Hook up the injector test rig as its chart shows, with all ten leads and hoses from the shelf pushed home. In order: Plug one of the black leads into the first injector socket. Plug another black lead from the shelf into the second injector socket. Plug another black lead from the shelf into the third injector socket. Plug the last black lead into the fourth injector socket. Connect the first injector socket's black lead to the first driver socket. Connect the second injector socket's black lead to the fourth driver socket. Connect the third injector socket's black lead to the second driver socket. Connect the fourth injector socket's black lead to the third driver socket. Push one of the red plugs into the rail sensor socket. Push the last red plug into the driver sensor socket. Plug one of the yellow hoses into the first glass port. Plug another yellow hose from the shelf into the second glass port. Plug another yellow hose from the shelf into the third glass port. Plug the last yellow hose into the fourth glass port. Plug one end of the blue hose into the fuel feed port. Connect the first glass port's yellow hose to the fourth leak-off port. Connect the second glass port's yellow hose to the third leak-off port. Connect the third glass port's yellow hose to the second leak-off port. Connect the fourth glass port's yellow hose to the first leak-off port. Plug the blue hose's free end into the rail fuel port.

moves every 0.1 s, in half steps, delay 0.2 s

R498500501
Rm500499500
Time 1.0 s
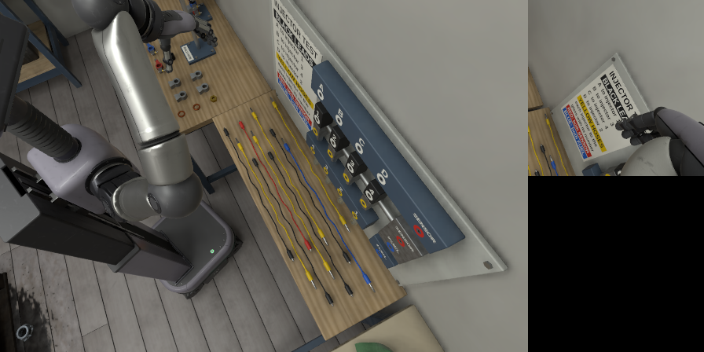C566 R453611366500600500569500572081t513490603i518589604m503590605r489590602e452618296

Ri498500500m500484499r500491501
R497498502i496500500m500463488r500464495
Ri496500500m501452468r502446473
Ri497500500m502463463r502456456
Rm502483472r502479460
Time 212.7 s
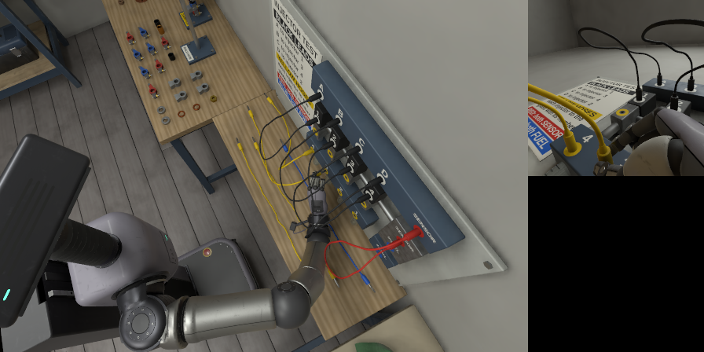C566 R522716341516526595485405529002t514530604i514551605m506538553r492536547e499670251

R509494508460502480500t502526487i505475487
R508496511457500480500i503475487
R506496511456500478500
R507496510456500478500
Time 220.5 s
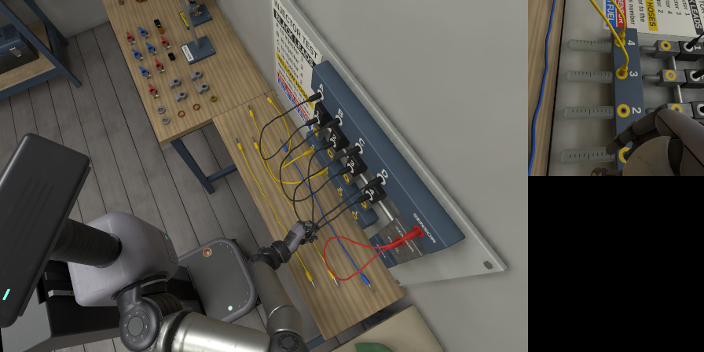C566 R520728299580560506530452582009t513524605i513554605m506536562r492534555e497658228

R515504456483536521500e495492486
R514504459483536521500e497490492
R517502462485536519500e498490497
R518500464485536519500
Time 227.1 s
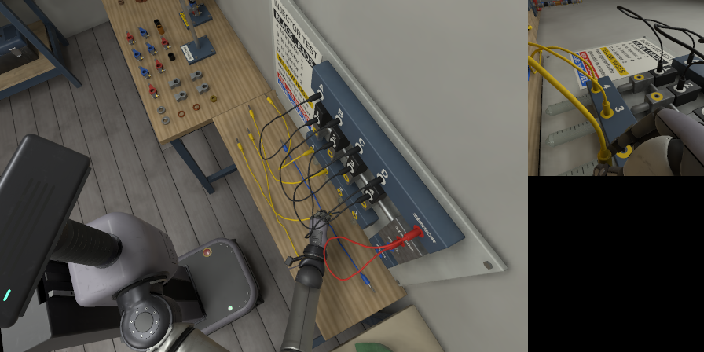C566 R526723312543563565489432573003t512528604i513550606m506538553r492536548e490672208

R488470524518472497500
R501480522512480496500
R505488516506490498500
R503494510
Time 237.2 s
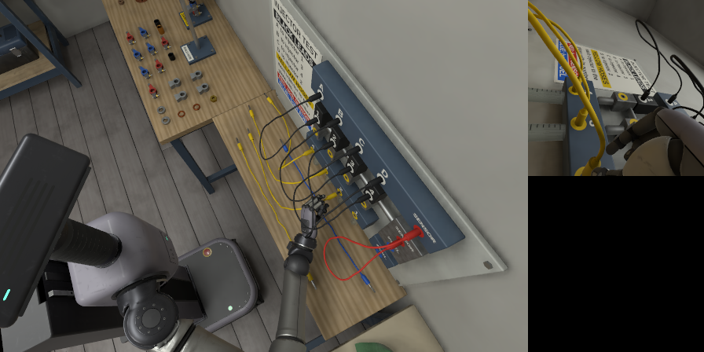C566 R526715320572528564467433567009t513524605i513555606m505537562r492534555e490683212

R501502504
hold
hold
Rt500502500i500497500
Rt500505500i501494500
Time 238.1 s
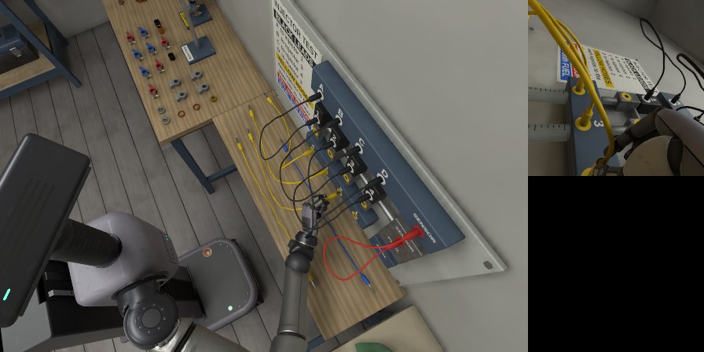C566 R527716322572528564467433567002t513528605i513550606m505537562r492534555e490684213

Rt500501500
Rt500502499i500497499
Rt501511496i502488495m500500498r500500498
R505498504t502516494i503483493m500500497
R516498508r500500498
R524498512t501517493i503482492m500500497r500500498e504506512
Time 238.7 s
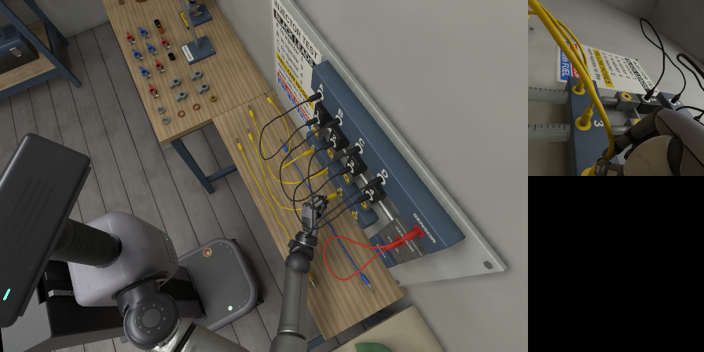C566 R527716322572528564467433567000t513531604i514546605m505537561r492534554e490684213

R531500514t501516494i503484493r500500498
R536502515t501515494m500500497r500500498
R543502517t501514495i502485494r500500498
R546502518i503486494m500500497r500500498
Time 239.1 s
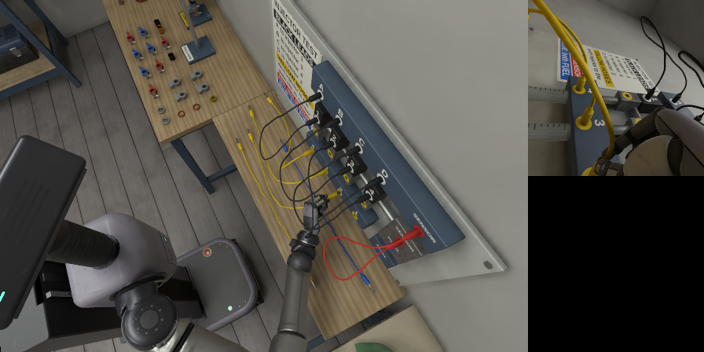C566 R528716322571528564466433566000t513532604i514546605m505537558r492534552e491684215

R537502519t501513495r500500498
R526502511t500513496i501487495m500500498r500501498
R508498507t500512496i497487494m500500498r500501498
R502496503t500515494i497484492m500501498
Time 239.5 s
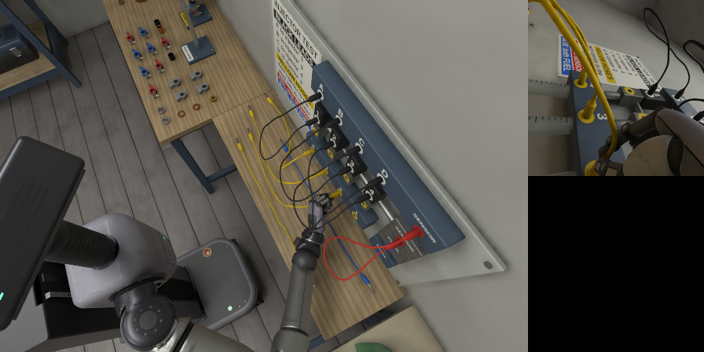C566 R532716324571528564466433566000t515533603i520545605m505537555r492534549e492684217

Rt501514494r500501499
Rt502512496i501486494r500501499
R507494502t501510497i499488495
Rt502509497i500489495
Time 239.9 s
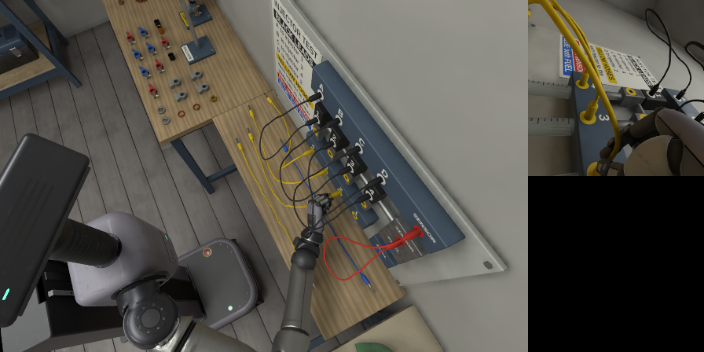C566 R531717324571529564467433567000t513534603i517544605m505538553r492536548e491684216

Rt500508498i501492497
R508494497t499504498i501495498m500500501r500500501
R503496498t498497500i500503500m500501503r500499504
R500496497t498491501i499510501m500499507
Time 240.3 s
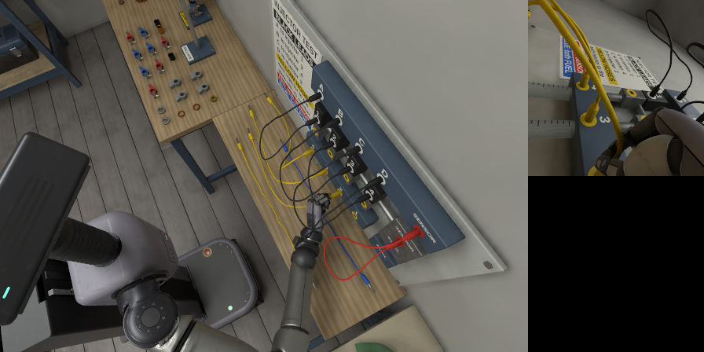C566 R531717325571529564466433567000t515535603i514542604m505538553r492536547e492684217

Rt497490501i498512501m500499508r500498506
R490492490t497490501i498512501r500499505
R477490480t498495501i498509501m500499503r500499504
R464496459495506504500t500498500i500502500m500500501
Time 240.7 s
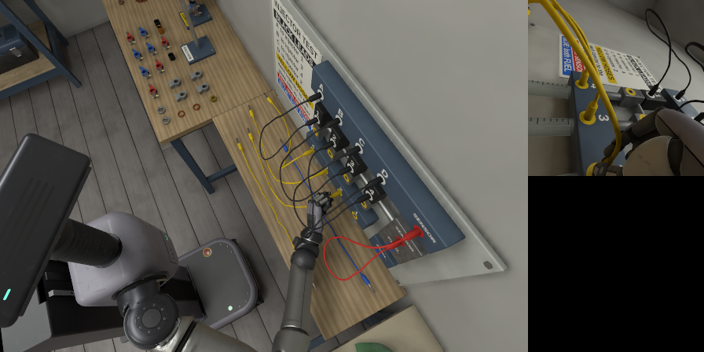C566 R531717324572528564467433567005t513527604i513552605m505537560r492534553e491684216

R459508436490516510500i500499500
R462522423485524516500
R470530420483530521500
R478534424481532522500i500499500
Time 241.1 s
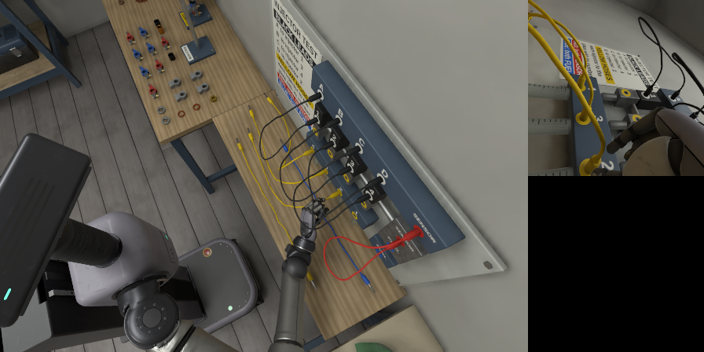C566 R526717316574533559473435571010t513524604i513556605m506537562r492534555e489683210

R482534431481534522500
R487528440481534522500
R490522447481534522500
R493516455481534522500
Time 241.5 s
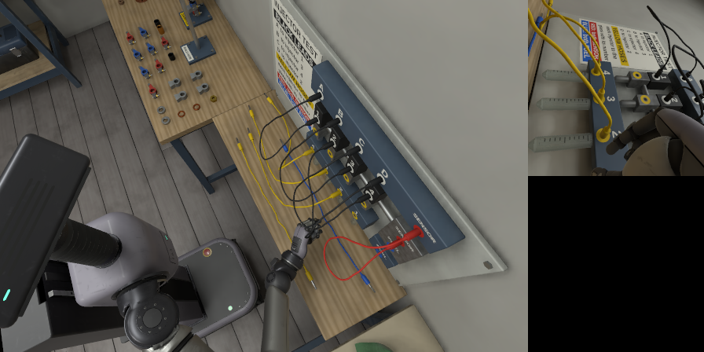C566 R522723302578548540496441580010t513524604i513555605m506537562r492534555e483680200

R497512462481534522500e494496492
R499508468483534521500
R498506471483536521500
R496504475482536519500
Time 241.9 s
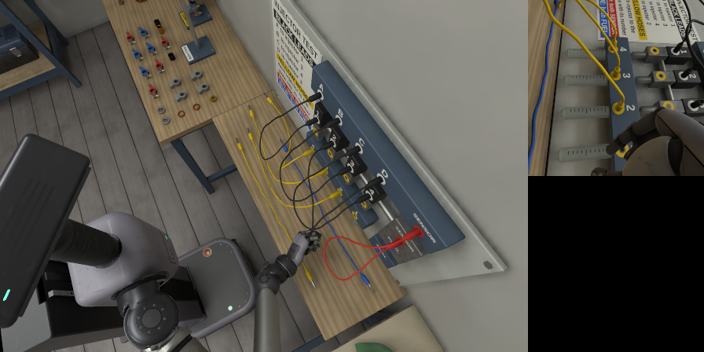C566 R521727293577561518520451585010t513524604i513555605m506537562r492534555e481678197

R496504478482536519500
R496504478482536519500
R494504479483536518500
R494502479483538518500
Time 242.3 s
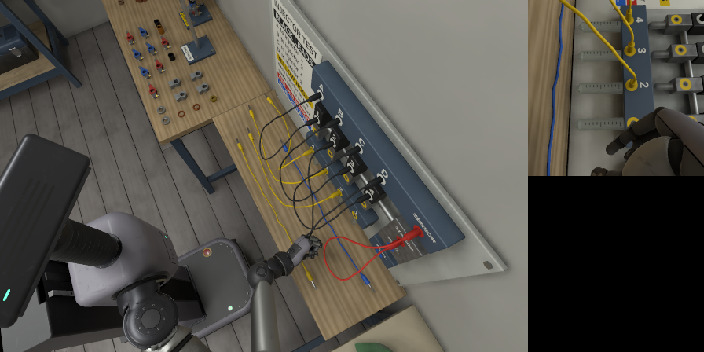C566 R521728288571570495543463582010t513524604i513555605m506537562r492534555e483678199

R491502479483538518500
R487500480482538516500
R483502478482538516500
R479502476481538515500e519512535
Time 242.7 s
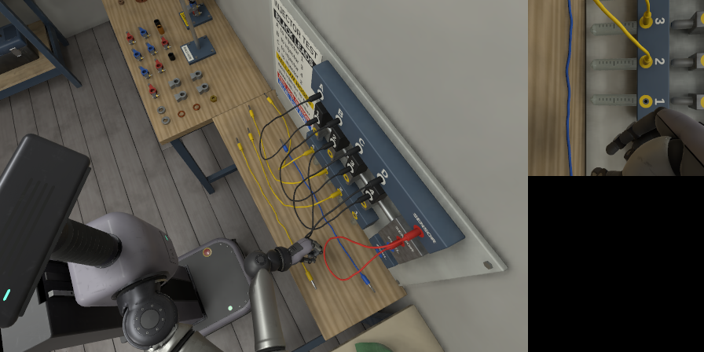C566 R519729283559576473564477573010t513524604i513555605m506537562r492534555e487678205

R478502474482538513500
R475504471481536512500
R475508471481534512500
R482512473486528511500
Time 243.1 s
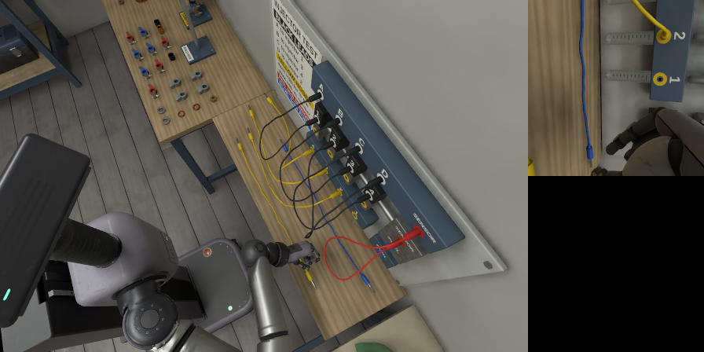C566 R515729278544577453580490559010t513524604i513555605m506537562r492534555e490680211

R492516476490520507500
R498514481495512504500
hold
hold
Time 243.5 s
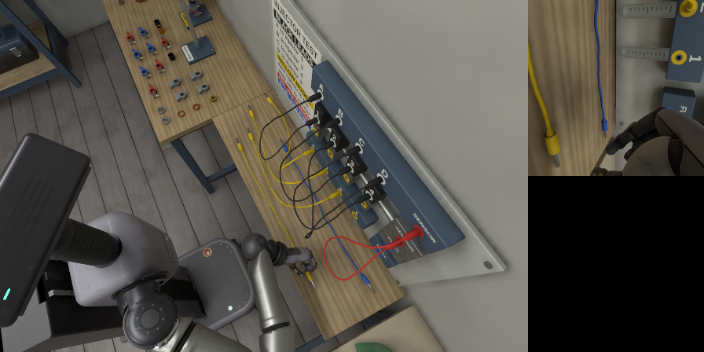C566 R512732272531575441589499546010t513524604i513555605m506537562r492534555e492681215

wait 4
R500500503
hold
hold
hold
R501510504
R500526507
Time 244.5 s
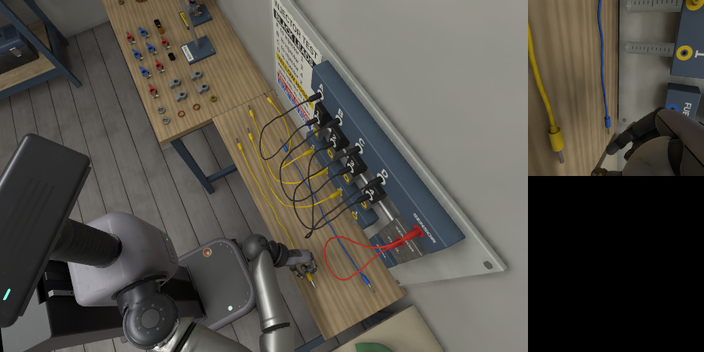C566 R513733272530574440590500545010t513524604i513555605m506537562r492534555e492682215

R504552512
R505570514e499534521
R508576507e495536516
R507570500e492532506
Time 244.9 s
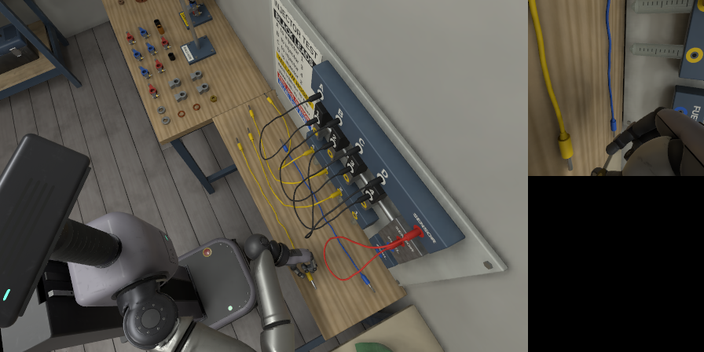C566 R513738273530574440590500545010t513524604i513555605m506537562r492534555e492683216

R507552492
R504536492
R501518494
hold
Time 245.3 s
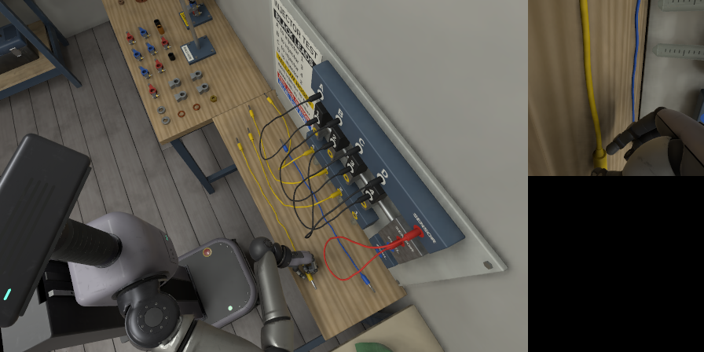C566 R515750272530574440590500544010t513524604i513555605m506537562r492534555e491689218

Rt501501500i500499500
Rt501507499i501493498m500500499r500500499
Rt502513497i502486496m500500497r500500497
Rt503515495i503484494
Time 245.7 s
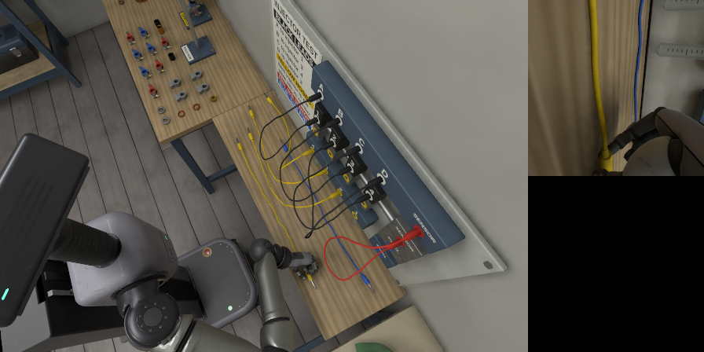C566 R515750272531574440589499545009t512524604i513555605m506537562r492534555e491689218

Rt502511496i503485495m500500497
R496504498m500500497r500500498
R496494498r500500498
R497480500500498503500t501508497m500500497r500500498
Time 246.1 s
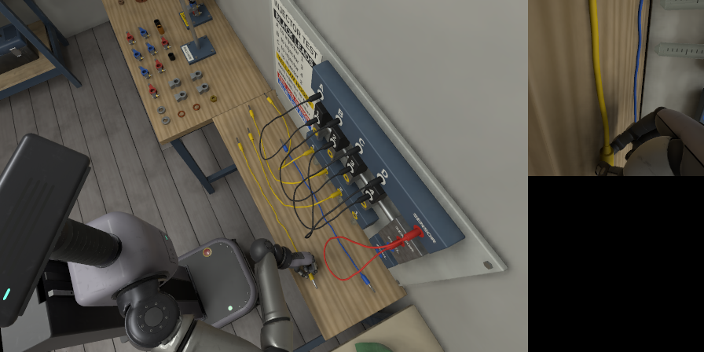C566 R515750272531574441589499545001t513530603i513552604m506537559r492534552e491689218

R504460502504492499500t501509497r500500498
R513444508511484494500t501508498i501490497m500500498r500500498
R521436511517476489500t501504499i500495499m500500498r500501498
R527436512520470487500t501503499i499497499
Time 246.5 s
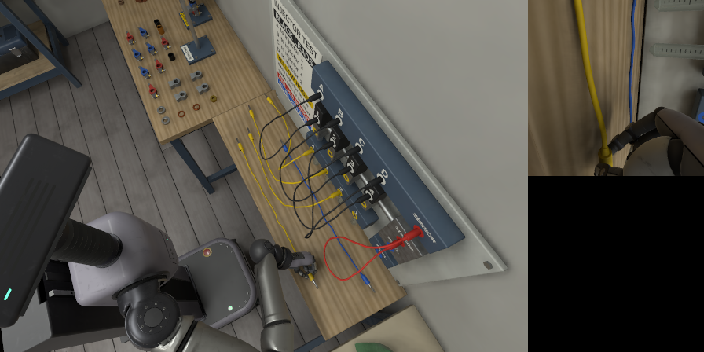C566 R516747272532575442588498547002t512529603i514550604m506537555r492534550e491688217

R528440514524466485500
R528448514526464485500r500501499
R527458512526464485500t501505499i501495499
R524468512525464486500
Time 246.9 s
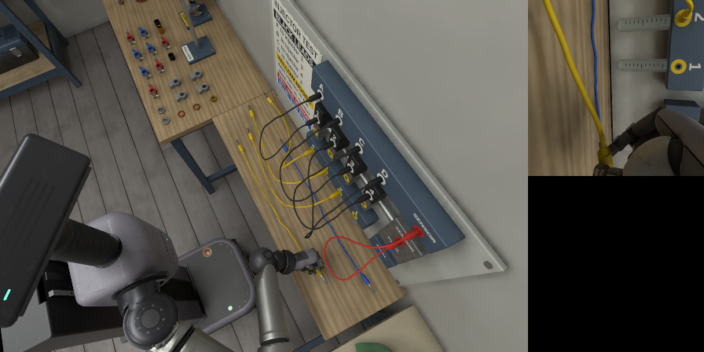C566 R521736275547578459578485561003t513528603i513551605m506537554r492535548e488681208

R523478510525464486500
R521486511528464487500
R521494511528462487500t500506499
R520500513526462488500t500505499
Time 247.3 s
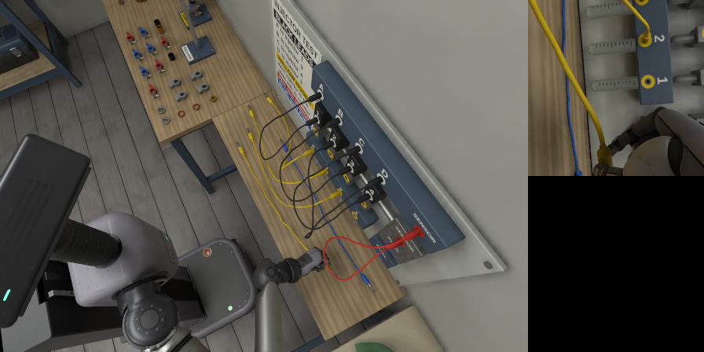C566 R526731278560578483561469572003t513528603i513551605m506537554r492536548e483676198

R518504514524462489500
R519504518526462491500
R520502523526460491500i501494498
R522498529524460492500
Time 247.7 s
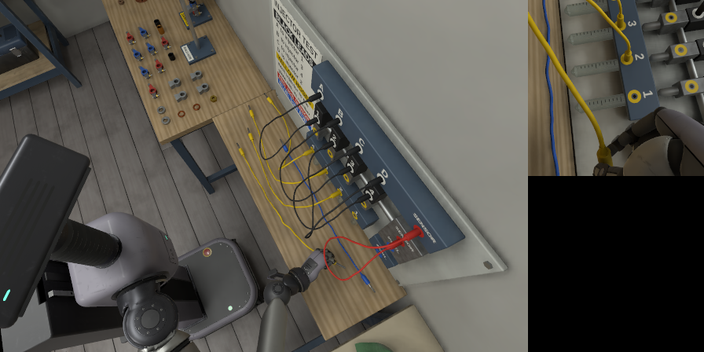C566 R530731281566574510542453578003t513528604i513551605m506537554r492536548e477675193

R521494534521458491500
R521490541520458493500e511520514
R518488544518458494500e515522519
R514484542516458495500
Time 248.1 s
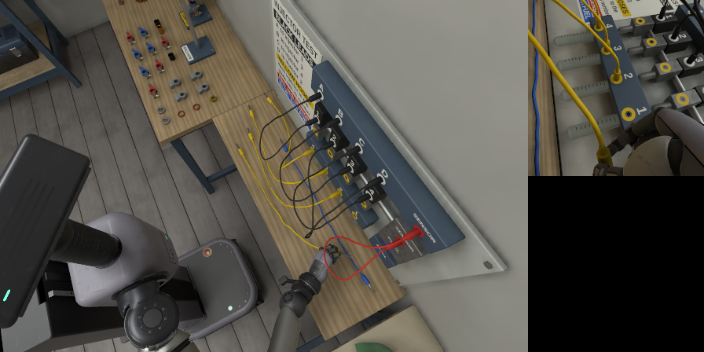C566 R534730286565567536520440577003t513528604i514550605m506537554r492536548e477676192

R503476538518456497500
R494470532518456497500
R482464526516454498500
R473458521514454499500
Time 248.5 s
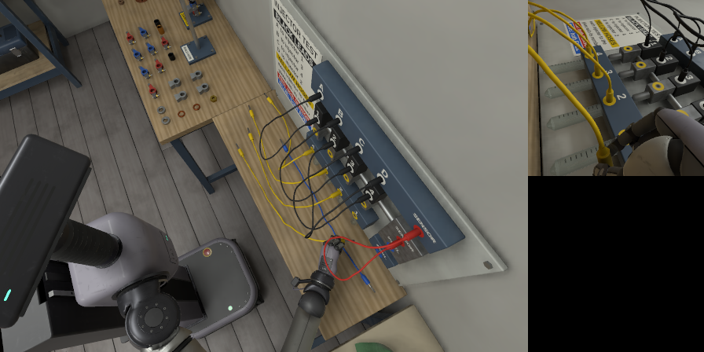C566 R536727294555560558499432573003t513528604i514550605m506537554r492536548e480679196

R471456517513456498500
R475456517512460499500
R489466518509468498500
R505476519506478501500
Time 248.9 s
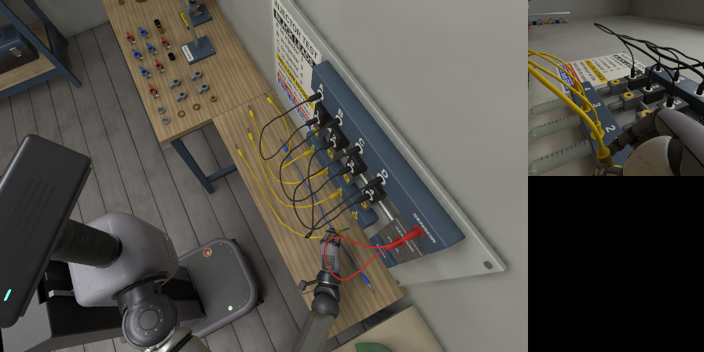C566 R532720298538554575479426564003t513528604i514550605m506537554r492536548e483676199

R508488514503488500500
hold
R500496503
hold
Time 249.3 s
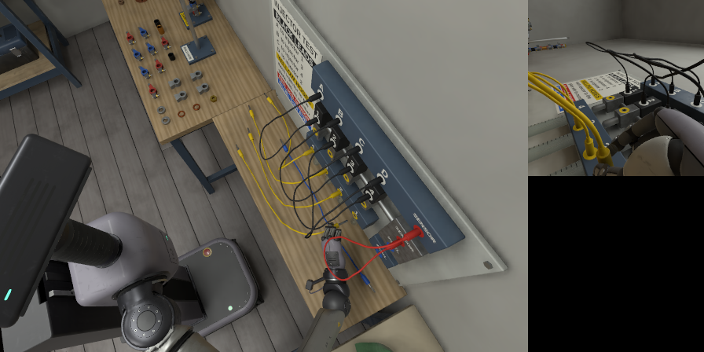C566 R532716301528551581472424558003t513528604i514550605m506537554r492536548e487674203

hold
R504498505500498503500
R512498509496494505500
R521498514496490508500
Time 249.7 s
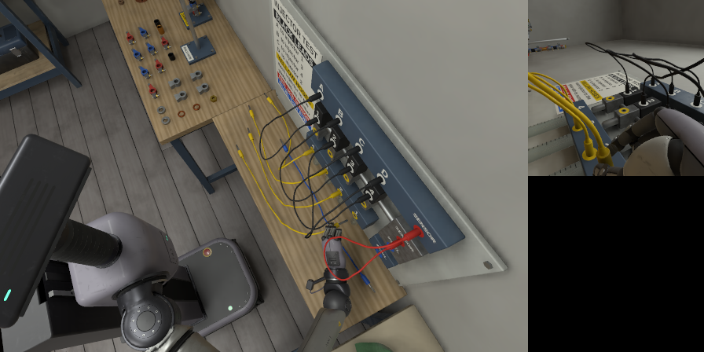C566 R532716301528551581471424558003t513528604i514550605m506537554r492536548e487674204

R528498517494490509500
R528498517496492508500e521490537
R522498513e520490533
R514498509e511488522
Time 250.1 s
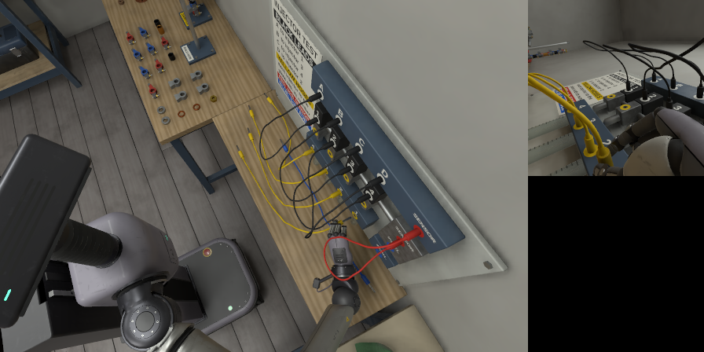C566 R535716303521554582472423558003t513528604i514550605m506537554r492536548e490673208

R508498507e508492514
hold
hold
hold
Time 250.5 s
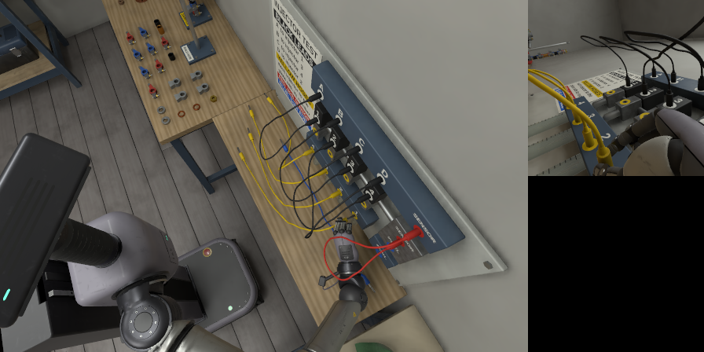C566 R538716304519555581472423558003t513528604i514550605m506537554r492536548e492672212

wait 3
R496498501
hold
hold
Rt500506498i500495499
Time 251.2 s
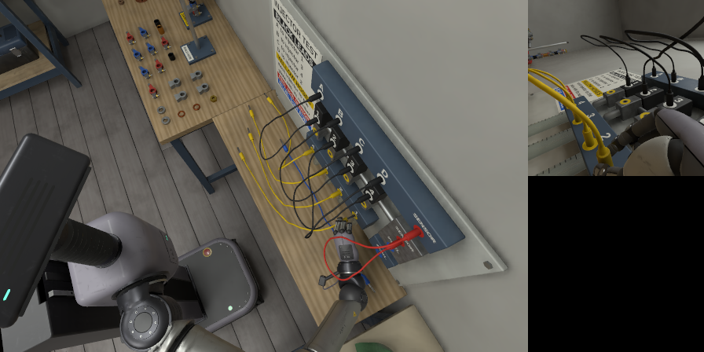C566 R538716304519555581472423558003t513528604i514550605m506537554r492536548e492671213

hold
hold
hold
hold
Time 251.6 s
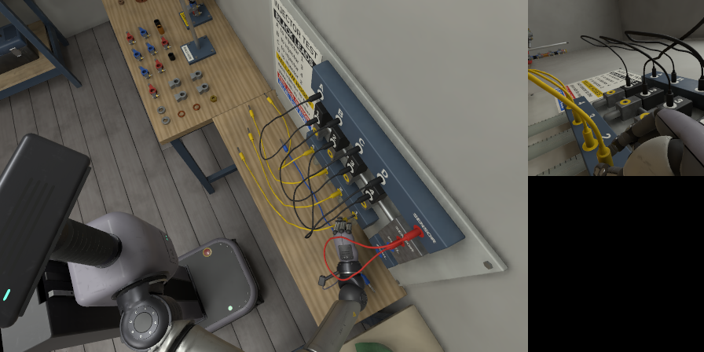C566 R538716304519555581472423558003t512529604i513551605m506537554r492536548e492671212

R503500500511500504500t501507498i501492497
R508502501522500509500t501511497i502488496
R510504503528500514500m500501500
R510504503531500514500t501512496m500501499
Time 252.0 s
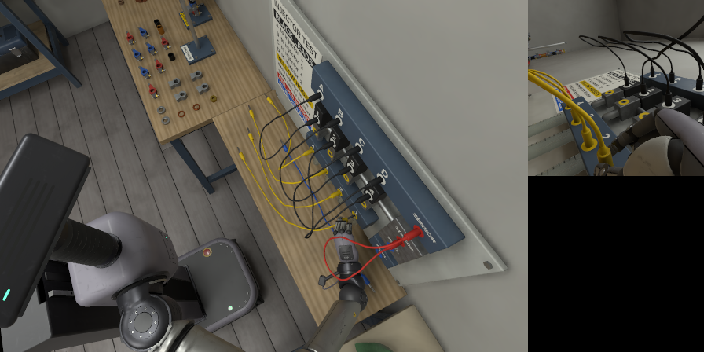C566 R538716304519553583473421556002t512529604i513551605m506537554r492536548e492672213

R506504505532500516500i502488496r500501499
R505504504532500516500
R506504505532500516500t501514495i502485495
R509504506527500512500t501517493i503482493
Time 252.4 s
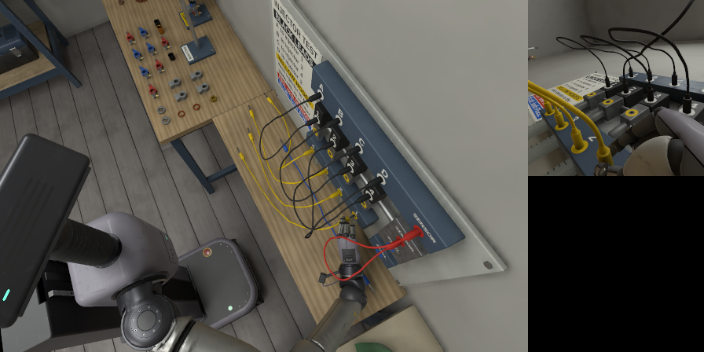C566 R540716305514538591481410540002t513529604i513550605m506538553r492536547e493678217

R509500508505502504500t502520492i504480491
R509498508484502492500t502523490i505478489
R510494510465502484500t502525488i505475487
R509496508460500480500t501527487i505475487
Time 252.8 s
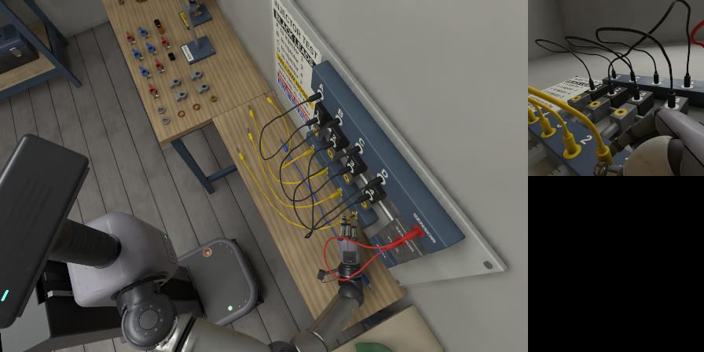C566 R540716305512528595486406530002t514529604i513550605m506538553r492536547e494683222

R510496510456500478500e503456480
R507496510456500478500e501456482
R507496510456502478500e499446486
R507496510459502479500
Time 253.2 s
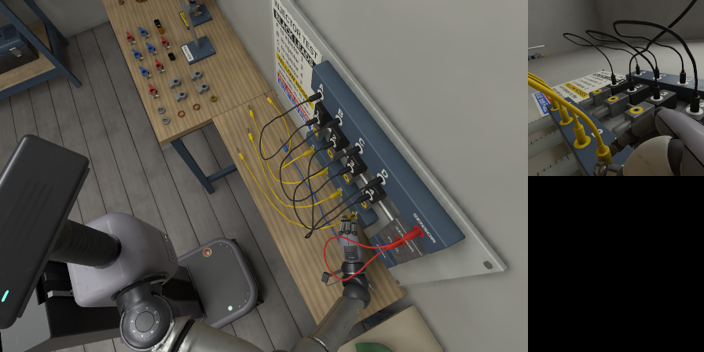C566 R541716306516547587475417550001t514530604i514549605m506538553r492536547e494676219

R509498508471502485500
hold
hold
hold
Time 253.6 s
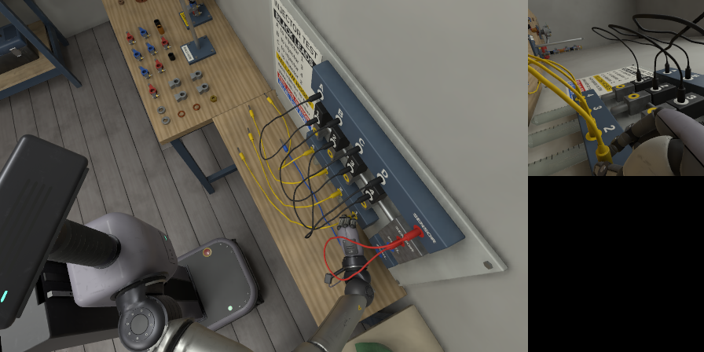C566 R542716306523562575468432566001t514530604i514549605m506538553r492536547e494668217

R502500503t500520491i503480491e501488502
R500500503t500507498i501493498e503488500
R498500501t500499500i499501500e503488500
R497500502t500498500i499502500e499492498
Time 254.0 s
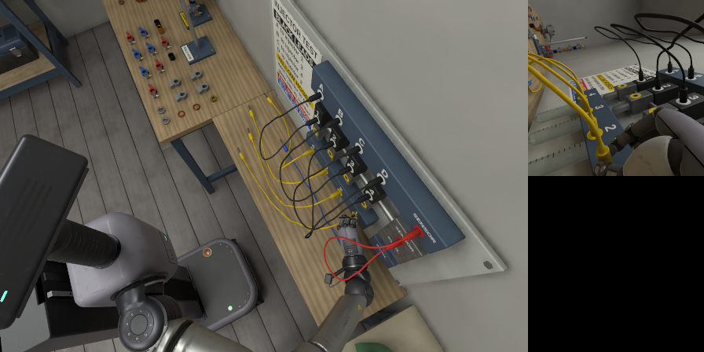C566 R542716306523562575467433566002t514529604i515550605m506538553r492536547e494667217

R493500500501508492500t500497500i499503500
R489500498506516485500t500498500
R484500495510522480500i500501500
R481500495510522477500t500499500m500500502r500499502
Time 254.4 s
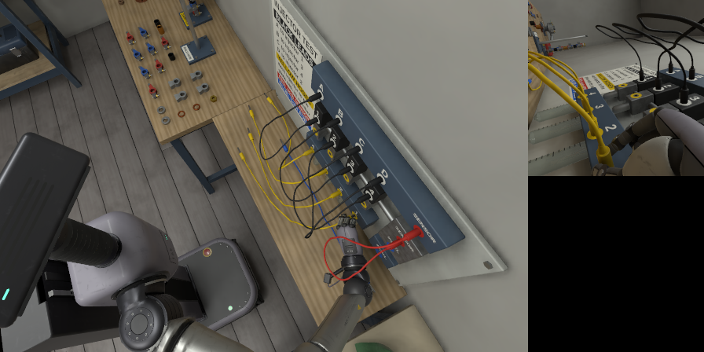C566 R541716306526562574468433567006t514526604i513553605m506538553r492536547e494665216

R481500495510522477500m500499506r500499504
R480500497512522476500t499498500i499501500m500498506r500499504
R482500496512524476500m500500504r500499505
R482502496512524476500t499499501m499501503r500499504
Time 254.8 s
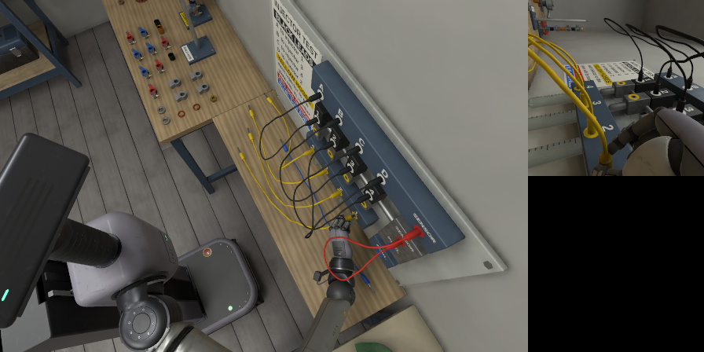C566 R539716305544552573468433567007t514525604i513553605m506537556r492535549e491669209

R483502498510522477500m499501503r500499504
R486502498510522477500m500500502
R487502500510522477500m500500502
R490502500510522477500
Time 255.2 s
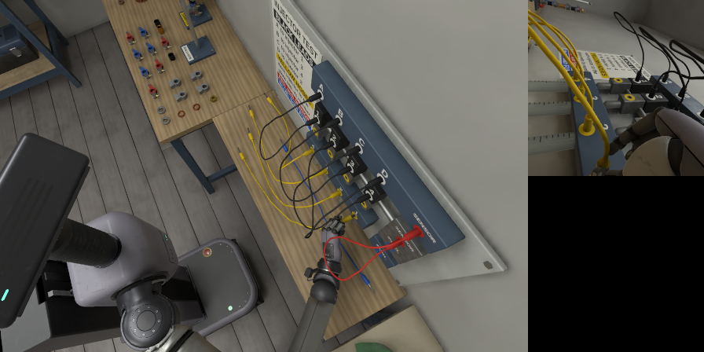C566 R537716304560540569468433567009t513524605i513554605m505537560r492534554e487674204

R493500500507516482500m500500501
R496500501
hold
hold
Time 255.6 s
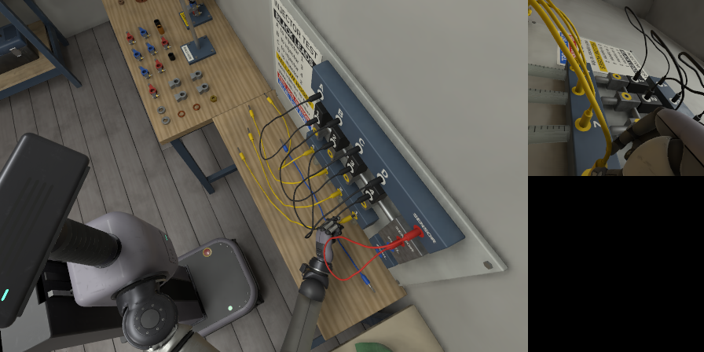C566 R536716304572529563468433567009t513524605i513554605m505537562r492534555e485679203

hold
R498500501t500506500i501495500
R500500503
Rt500506500i501495500
R501500502t500506499i500496499
R509500506t501516494i502485494m500500499r500500499
